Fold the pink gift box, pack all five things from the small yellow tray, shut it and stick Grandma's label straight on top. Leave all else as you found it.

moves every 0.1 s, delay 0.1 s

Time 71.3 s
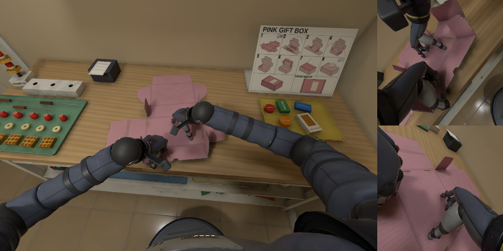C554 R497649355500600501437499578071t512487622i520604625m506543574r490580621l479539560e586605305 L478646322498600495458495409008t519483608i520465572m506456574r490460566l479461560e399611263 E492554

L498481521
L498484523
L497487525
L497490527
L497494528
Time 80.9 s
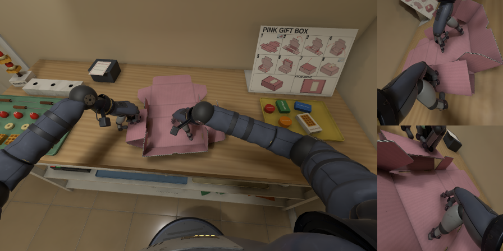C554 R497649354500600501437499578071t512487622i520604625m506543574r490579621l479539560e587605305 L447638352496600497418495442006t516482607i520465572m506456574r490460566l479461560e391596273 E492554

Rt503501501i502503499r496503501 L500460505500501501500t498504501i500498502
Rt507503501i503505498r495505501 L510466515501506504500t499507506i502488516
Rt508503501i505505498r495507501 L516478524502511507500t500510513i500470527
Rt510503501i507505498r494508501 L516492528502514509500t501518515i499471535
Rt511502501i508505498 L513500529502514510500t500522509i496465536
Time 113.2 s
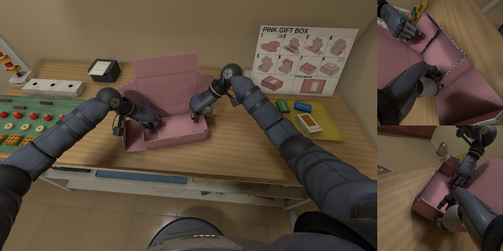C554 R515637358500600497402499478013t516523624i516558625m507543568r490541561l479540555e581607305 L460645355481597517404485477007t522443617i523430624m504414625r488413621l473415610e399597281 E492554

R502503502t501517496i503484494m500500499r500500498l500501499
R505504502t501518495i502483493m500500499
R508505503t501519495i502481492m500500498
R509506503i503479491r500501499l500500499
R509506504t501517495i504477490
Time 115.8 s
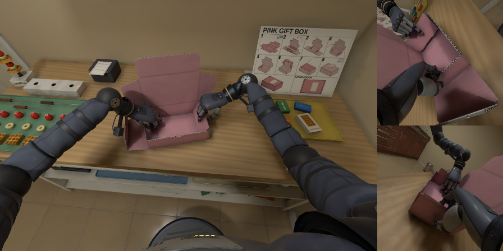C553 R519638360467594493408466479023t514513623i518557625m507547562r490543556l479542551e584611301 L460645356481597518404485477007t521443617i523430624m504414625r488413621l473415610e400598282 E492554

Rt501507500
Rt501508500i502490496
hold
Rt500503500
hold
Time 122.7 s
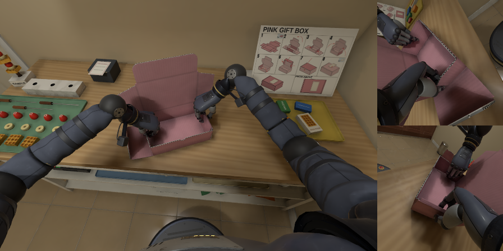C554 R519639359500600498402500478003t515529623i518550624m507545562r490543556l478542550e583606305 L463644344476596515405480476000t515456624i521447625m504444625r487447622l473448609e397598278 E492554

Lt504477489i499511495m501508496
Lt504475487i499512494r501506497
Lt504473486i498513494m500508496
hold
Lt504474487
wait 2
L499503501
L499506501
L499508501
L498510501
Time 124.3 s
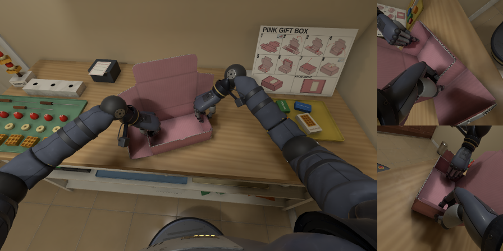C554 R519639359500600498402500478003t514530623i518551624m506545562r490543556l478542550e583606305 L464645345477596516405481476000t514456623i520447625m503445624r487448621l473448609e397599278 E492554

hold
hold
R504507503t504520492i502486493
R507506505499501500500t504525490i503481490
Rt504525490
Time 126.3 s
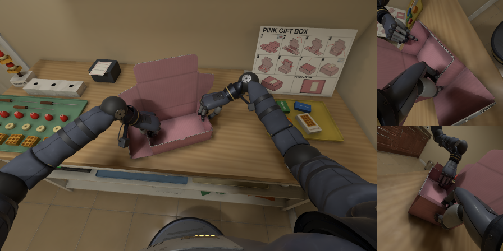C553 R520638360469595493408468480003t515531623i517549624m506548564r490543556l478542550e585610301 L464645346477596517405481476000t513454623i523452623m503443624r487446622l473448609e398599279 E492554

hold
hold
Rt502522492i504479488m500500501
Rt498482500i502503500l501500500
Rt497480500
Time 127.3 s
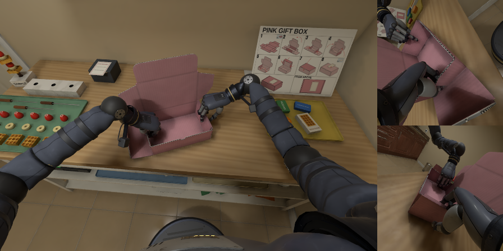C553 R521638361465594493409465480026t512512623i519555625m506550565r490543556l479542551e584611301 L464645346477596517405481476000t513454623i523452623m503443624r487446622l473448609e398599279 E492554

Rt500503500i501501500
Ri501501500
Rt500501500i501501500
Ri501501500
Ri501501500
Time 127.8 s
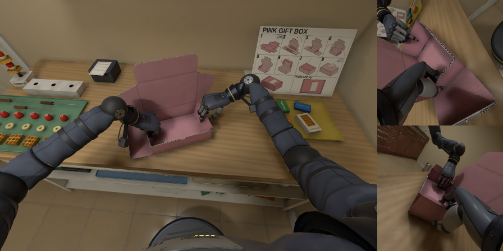C553 R521638361465594493409465480023t513515623i521558626m506550565r490543556l479542551e584611301 L464645346477596517405481476000t513454623i523452623m503443624r487446622l473448609e398599279 E492554

Ri502501500
R504523503i502501500
R504526503
R504528503
R504529503
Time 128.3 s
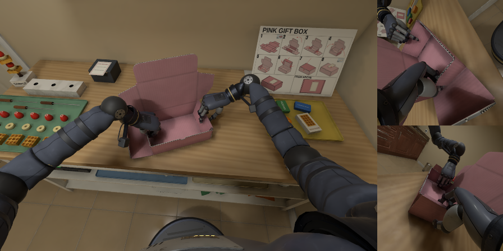C553 R521638361465593493409464480024t513516623i523560626m506550565r490543556l479542551e584611301 L464645346477596517405481476000t513454623i523452623m503443625r487446622l473448609e398599279 E492554

hold
R505530503
hold
hold
Ri497490497
Ri497488496
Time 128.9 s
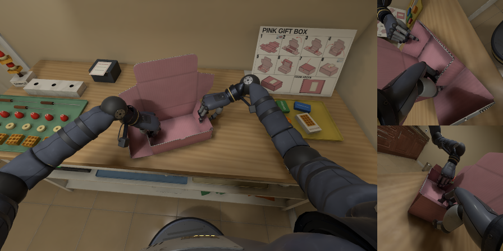C553 R521639361465593494409464479024t513516623i523560626m506549564r490543556l479542551e584611301 L464645346477596517405481476000t513454623i523452623m503443625r487446623l473448609e398599279 E492554

Ri498488496
Ri499489495
Rm500500501
hold
hold
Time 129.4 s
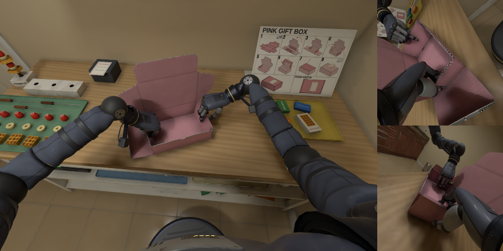C553 R520639361465593494409464479021t513516623i521555624m506549564r490543556l479542551e584611301 L464645346477596517405481476000t513454623i523452623m503443625r487446623l473448609e398599279 E492554

Lt506476488i497508496r501506497
hold
hold
hold
R506530503
Lt508475488i500509496r501505498
R506531503
R506532503
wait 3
R506527503t502507501i495504501m500495511r500497510l500497509
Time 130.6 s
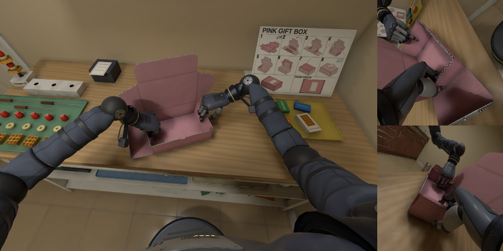C553 R520639361465593494409464479021t513516623i521554624m506549564r490543556l479542551e584611301 L464645346477596517405481476000t512454623i521452623m503443625r487445622l473448609e398599280 E492554

R506521503494500496500i494506501
R505518502495495495500t502507501i495505501 Lt509475487
R501515501497490493500t501506500m500497508r500500503
R500512501499492488500t501506500
R500509501501497484500t500506500i500499500
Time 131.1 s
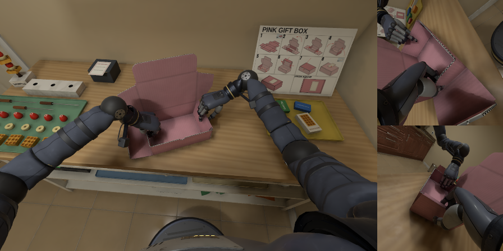C554 R521638360472595491409470471014t515525624i515562626m506545568r490540566l478539559e583609303 L464645345477596517405481476000t512454623i521451623m503443625r488446622l473448609e397599278 E492554

R499509500502499484500t500505500 Lt506476488
R497509500502499485500t500505500
R497510500502500486500t500504500
R498511500502500489500t500504500
R499511500500500493500t500504500
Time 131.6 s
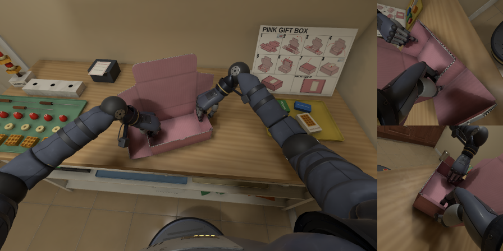C554 R521638360496600497405495469005t515533624i515563626m506543568r490540566l478539559e582605306 L464645345477596517405481476000t512453622i521451623m503443625r488446622l473448609e397599278 E492554

Rt500504500
Rt500504500
Rt500505498i501491497
Rt501516494i503480493m500501503r500500497l501500498
Rt503526488i505471487m500501500
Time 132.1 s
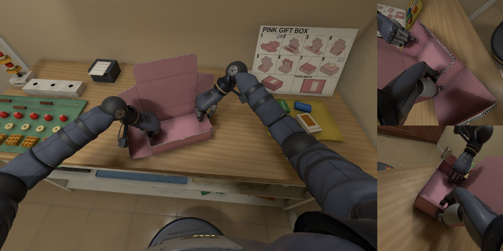C554 R521638360499600498405499469001t515536624i515561625m506543568r490540566l478539559e582605307 L464645345477596517405481476000t512453623i521451623m503443625r488446622l473448609e397599278 E492554

Rt503528487i505472487m500501498r500500497l501501497
Rt503528487i504477489m500501498r500500497
Rm500500498r500500497l501500498 Lt505481492i499507497m501507498r500503499
Rt503527488r500500497l500500498 L497509500t502494498i500502499m500502500r500501500
Rm500499499r500500497l500500498 L496507500t500501500i500499500m500499500r500499500l500499500
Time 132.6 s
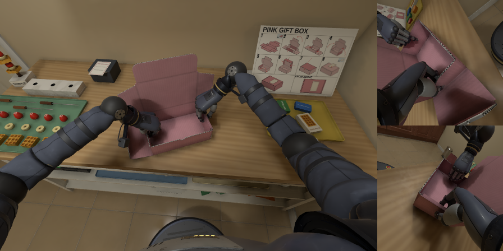C554 R521638360500600498405499469000t515538623i518555624m507546564r490540561l479540556e582605307 L464645345477596516405481476000t512454623i521451623m503443625r487446622l473448609e397599278 E492554

L497505501t500502500i500498500m500498500r500498500l500497500
Rt503526488m500500499r500501497l500501498 L498502501t501502499i500496500m500497499r500497500l500496500
L500499501t501503500i500495501m500496500r500496500l500495500
L500498501t503515501i501487501m500488500r500487500l499486500
Rt503526488r499501499l500501498 Lt503522502i500484502m501483501r501486499l500480500
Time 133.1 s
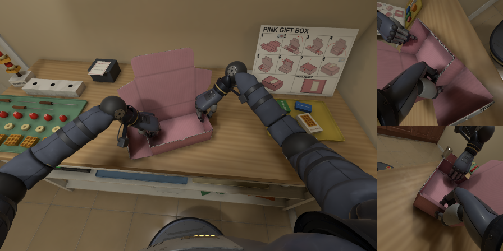C554 R521638359500600497405499469000t516538623i518555624m507546563r490541557l479541553e582605306 L463645344476596515405480475001t511458623i522447624m503438625r487441622l473443609e397599277 E492554

L501499500i500483501m501488500r501490499
L504499494500497500500t501511500i499488501m501496500r500492500l500490500
Rr500501499 L506498487500494500500t501505500i499493500
L507499484500493500500l500499500
L506499486500494500500
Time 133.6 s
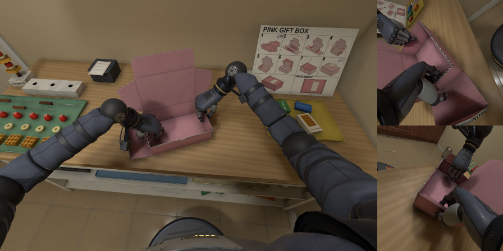C554 R521638359500600497405499469000t516538623i518555624m507546563r490542556l478542551e582605306 L465644340475596514407480470039t514480624i521427625m504425625r488426622l472423609e397599276 E492554

L504499492500496500500
hold
hold
Rt504526488r500501500
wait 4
L500500499
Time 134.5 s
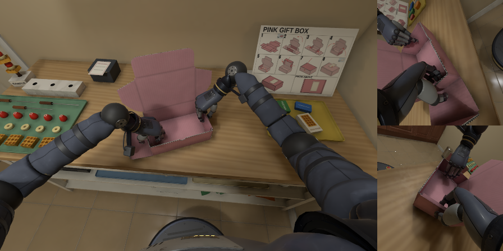C554 R521638359500600497405499469000t516538623i518555624m507546563r490543556l478542551e582605306 L466644337475596513408480465040t515481624i521426625m504425625r487425622l472424609e396600274 E492554

L500499498
L500499498
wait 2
Rt505527487i503479490
hold
Lt500494500i500504500m500504500r500505500l500505500
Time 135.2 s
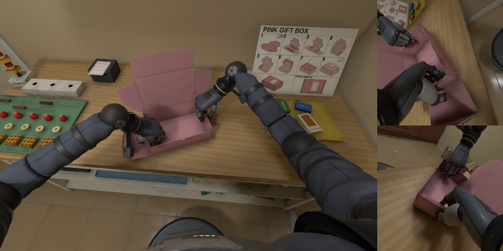C554 R521638359500600497405499469000t516538623i516555624m507546563r490543556l478542551e582605306 L466643336475596513408480465040t515481624i521426625m504425625r487425622l472424609e396600274 E492554

R501508500
Li500504500m500504500r500505500l500505500
Lt500496500i500504500m500504500r500506500l500505500
Lt500496500i500504500m500504500r500505500l500505500
Lt500496500i500504500m500504500r500506500l500505500
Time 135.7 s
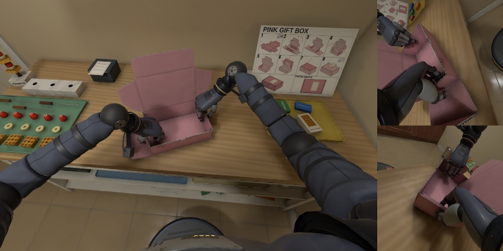C554 R521638359500600497405499469000t516538623i516555624m507546562r490543556l478542551e582605306 L466643336475596513408480465028t515474624i521432625m504431625r487433622l472431609e396600274 E492554

Lt500496500i500504500m500504500r500506500l500505500
Lt500496500i500504500m500504500r500506500l500505500
Lt500496500i500504500m500504500r500506500l500505500
Lt500495500i500504500m500504500r500506500l500505500
Lt500495500i500504500m500504500r500506500l500505500
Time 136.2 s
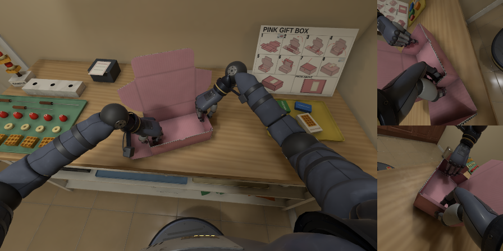C554 R521638359500600497405499469000t516538623i516555624m507546562r490543556l478542551e582604306 L466643336475596513408480465016t515468624i521438625m504437625r487442622l472439609e396600274 E492554

Lt500495500i500505500m500504500r500506500l501505500
Lt500495500i500505500m500504500l501506500
Lt500495500i500505500m500504500
Lt500495500i500505500m500505500l500503500
Lt500500499i500505500m500505500
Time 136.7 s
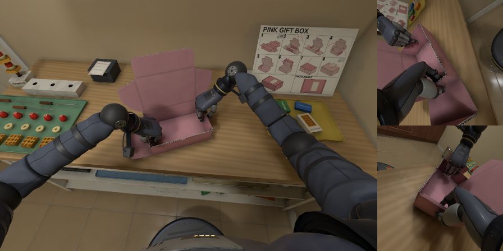C554 R521638359500600497405499469000t516538623i516555624m507546562r490543556l478542551e582604306 L466643336475596513408480465003t515462625i521445625m504443625r487448622l473447609e396600274 E492554

Li500502500m500505500
Lt501491497i500503498m500500499r500502499l500502500
Lt502478493i499508496m500501498r500503499
Lt503469487i499513494m500504497r501504498
Lt503469485i499516493m500507496r501505498
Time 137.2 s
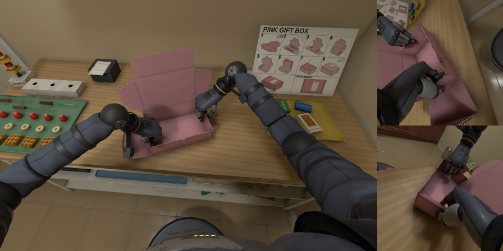C554 R521638359500600497405499469000t516538623i516555624m507546562r490543556l478542551e582605306 L466643336475596513408480465000t515460624i521446625m504446625r487449622l472449609e396600274 E492554

Lt503470486
Lt503471486
Lm501507497
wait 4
Ri504480491
hold
hold
hold
L500502501
L500505502
L500507502
L499509502499500501500
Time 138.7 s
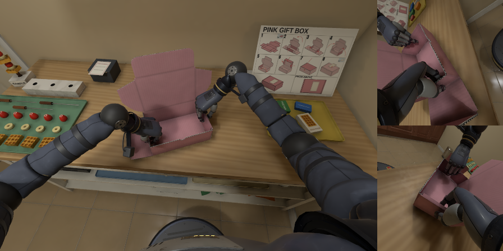C554 R521638360500600497405499469000t516538623i516556624m507546562r490543556l478542551e582605307 L466643337475596513408481465000t516459624i523447625m504446625r487450622l472449609e396600274 E492554

L499510502i497516493r501505498
L499510501
L499509501
Li494516492r501506497
hold
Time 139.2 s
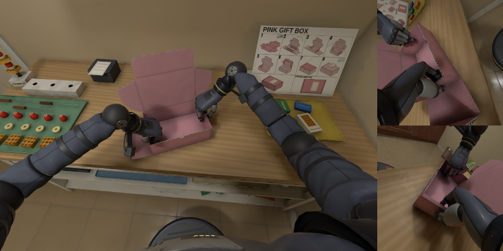C554 R521638360500600497405499469000t516538623i516556624m507546562r490543556l478542551e582605307 L466645338475596513408481465000t516460625i526448625m504446625r487451622l472449609e396601274 E492554

hold
R502508500498500504500t504524489i503484493 Li495516492r501503498
R503508501496501509500t504521491i502487495
R504509501495501512500t504519492i502489496
R504510501495501512500t504518493i502490496 Li502514495r502506497
R505512501495501512500t504517494i502490497 L499507501
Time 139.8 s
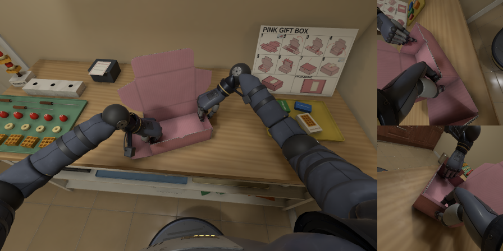C554 R522638360489599494406487469000t516538623i516556624m507546563r490543556l478542551e583606306 L466645337475596513408480466000t515460624i517448624m504446624r487450622l472449609e396601274 E492554

R504514501494501511500t503516494i501491497
R502517500494501510500t501513496i502487495 Li500516493
R500519499495501508500t501512496
R499522499496501505500i502488495m500498500 L500508500
R499524499t501512496
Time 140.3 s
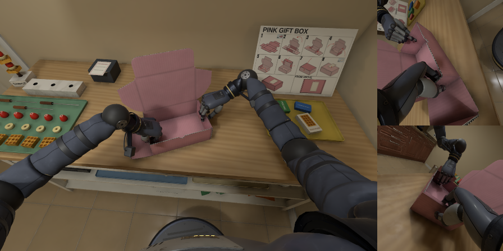C554 R522638360469594489410467471000t516537623i517556625m506548564r490543556l478542551e582608304 L466645338475596513408480465000t516459624i522447626m504446625r487451621l472449609e396601275 E492554

R500525499
R500526499
hold
hold
Li497516492r501504498
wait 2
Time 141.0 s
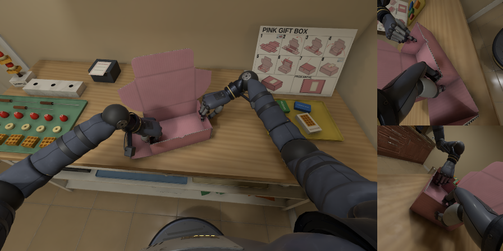C553 R522638361466594489411465471000t516537623i517556625m506548564r490543556l478542551e582608304 L466645338475596513408480465000t516459624i522448625m504446625r487451621l472449609e396601275 E492554

R501528499496500497500
R501529499497500496500
R502530499497501496500i501489496
R503532500496501496500
hold
hold
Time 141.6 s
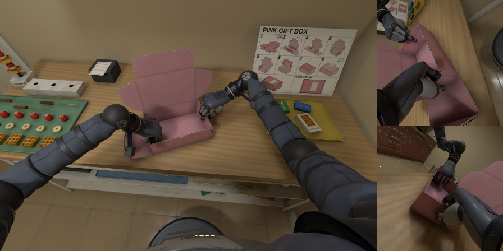C553 R522638361468594490411467470000t516537623i516557625m506548564r490543556l478542551e583608305 L466645339474596514408481465000t516459624i522447625m504446624r487451621l472449609e396601276 E492554

R502532500496501497500
hold
hold
L501506501t500485494i498509496m500503498r501503499
L501503501t500501500i500501500m500501500r500501500
L501502501t500502500i500499500m500498500r500499500l500498500
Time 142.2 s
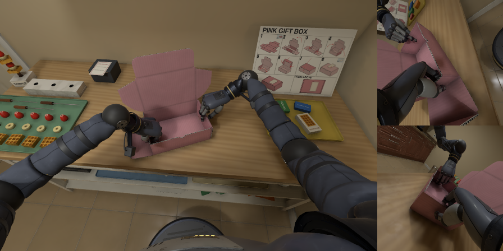C553 R522638361468594491411467470000t516537623i516557625m506548564r490543556l478542551e583608305 L466645339474596513408480465000t516460624i522447625m504446625r487451622l472449609e397601276 E492554

L501500502t500502500i501497500m500497500r500496500l500497500
L501500503t501502500i501496500m500495500r500498499l500495500
L500498505499500499500t500507499i500492500m500492500r500492500l500488500
L498494507497500495500t500515499i499486500m500488500r500483500l499482500
L496490509495501491500t499516500i499485500m500485501r500479501l500482500
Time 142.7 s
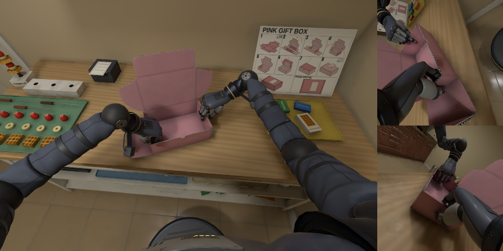C553 R522639361469595491410467470000t516538623i516557625m506548564r490543556l478542551e583608305 L466643337475596512408480466008t516465625i523442625m504441624r487447621l472443609e396600276 E492554

L495488511493501488500i499488500r500485500l500490500
L495487511493501488500r500492500l501493500
L496487511494501488500m500498500
L497489510494501489500
L498495508496500494500
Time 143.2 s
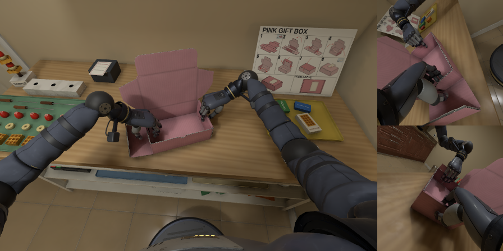C553 R522639361469595491410468470000t516537623i516557625m506548563r490543556l478542551e583608305 L465636340495600503405496469040t515481625i521426625m504426625r487425622l473424610e393598275 E492554

hold
hold
hold
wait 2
L500505507
hold
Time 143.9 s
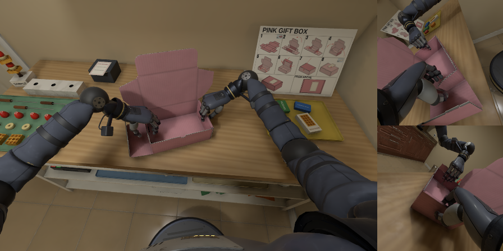C553 R522639361469595491410468470000t516537623i516557625m506548563r490543556l478542551e583608305 L464634341500600500405500469040t515481625i521426625m504426625r487425622l473423610e393598275 E492554

L500504506
hold
L500503505
hold
Lr500508500l499511500
Lr499512497
Lr499512497l500511499
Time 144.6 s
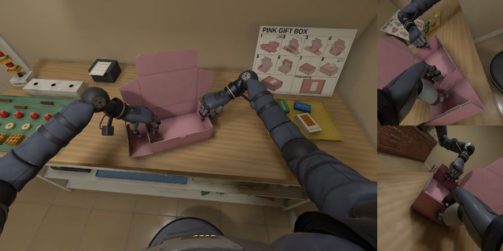C553 R522639361469595491410468470000t516537623i516557625m506548563r490543556l478542551e583608305 L464634341500600500405500469040t515481625i521426625m504426625r487429622l472429610e394598276 E492554

Lr500511496l501511498
Lr501511495l502510498
Lr502511495l503510497
Lr502510495l504509497
Lr502510494l504509496
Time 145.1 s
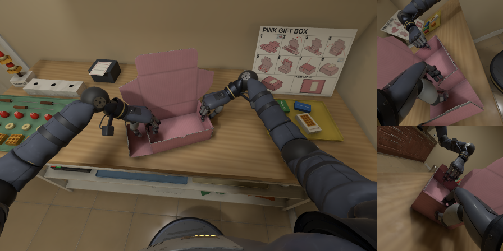C553 R522639361469595491410468470000t516537623i516557625m506548563r490543556l478542551e583608305 L464634341500600500405500469040t515481625i521426625m504426625r488448615l474445607e394598276 E492554

Lr501509494l503509496
Lr501509493l503508495
Lr501508493l503508495
Lr501508492l503508494
Lr501507492l503507494
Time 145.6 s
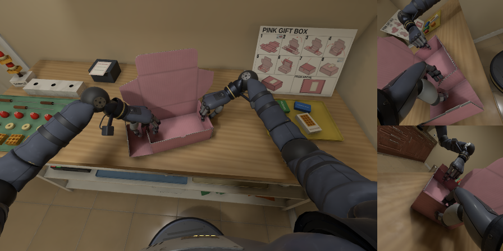C553 R522639361469595491410468470000t516537623i516557625m506548563r490543556l478542551e583608305 L464634341500600500405500469040t515481625i521426625m504426625r490462604l479459599e394598276 E492554

R501527499496501496500t501517494i503483493m500497500 L500497505r501507492l503507494
R501520499497502493500t502525489i505475487 L500482505r501506491l504506493
R501515498499502489500t502526489 L500470505r501506491l504506493e495485508
R500514498501501486500 L500467504r501505491l504505493
R499515498502501484500m500498500 L500473502r501505491l504504494
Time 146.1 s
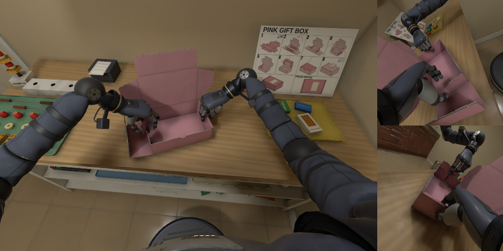C554 R522639360479598493407478471000t516538623i516556625m506547562r490543556l478542551e584608303 L464625341500600500405500469040t515481625i521426625m504426625r492473590l481470589e393595276 E492554

R499516498502501483500 L500487502r500503492l503502495
R500517499502500486500 L500498502r500502494l503501496
R501519499500500492500 Lr499500495l503500497
R502520499 Lr500500496l503499497
Lr499499496l502499497
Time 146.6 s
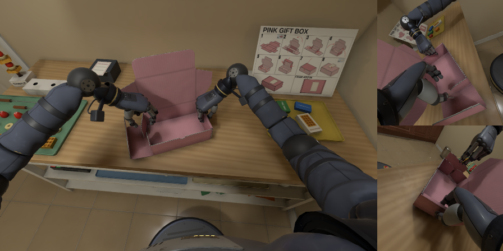C554 R522639360499600498404498471000t515538623i516556624m506546560r490543556l478542551e583606306 L464619341500600500405500469040t515481625i521426625m504426625r492476580l482474582e392592279 E492554

R503520499498500498500 Lr500499496l502499497
Lr499499496l502500497
Lr500499496l503500496
hold
Lr500499497l502499497
L501500502r499498497l502499497
Lr499498497l502499497
Lr499498497l502499497
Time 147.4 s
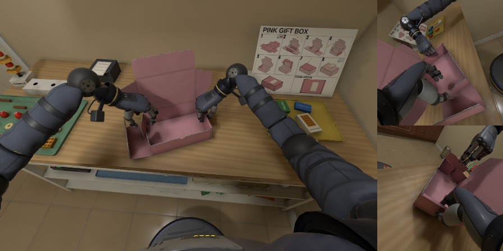C554 R521639360499600498404498471000t515538623i516556624m506546560r490543556l478542551e583606306 L464619341500600500405500469040t515481625i521426625m504426625r492473571l482473574e392592279 E492554

Lr499498497l502499497
Lr499498497l502499497
Ll501499497
Lt500501500i499497501m500501499
Lt500509501i498488502m501513492r500499500
Lt500520501i496478501m501527474r500497499l501498498
Lt500524500i495477499m502527462r499495501l499494493
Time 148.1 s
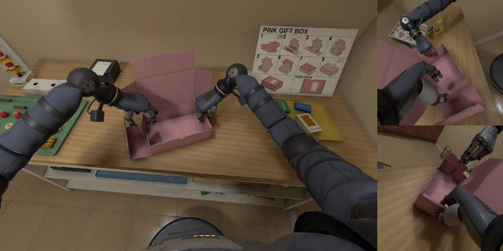C554 R521639360499600498404498471000t515538623i516556624m506546560r490543556l478542551e583606306 L464619341500600500405500469045t515486625i520418627m504435620r492470567l482471569e392592279 E492554

Lt500522497i496481496m501514464r499492500l499493493
Lm500504476r499495500l499494494
Li499495498m501502491r500498500
Lm500501495r500498500l500498500
Ll500499500
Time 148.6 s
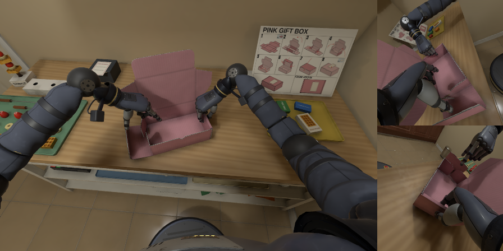C554 R521639360499600498404498470000t515538623i516556624m506546560r490543556l478542551e583606306 L464619341500600500405500469070t515511623i515395624m506457577r491463566l480464561e392592279 E492554

Li506500501r500502502l500499500
Li506501501r499499507
Li504501501
Li501499500r498499507
Lr498498507
